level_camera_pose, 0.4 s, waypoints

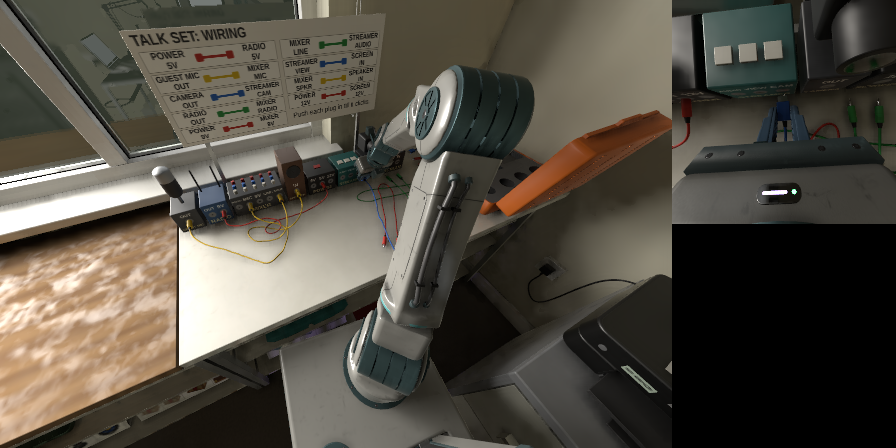R 100 498 663, -20 87 44, 91 0 42, 18. Base. Camera 547, 0 75 66, 100 0 0
R525624416480587544591500542018 B500500500

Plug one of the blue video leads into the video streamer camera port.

R525624416480587544591500542000
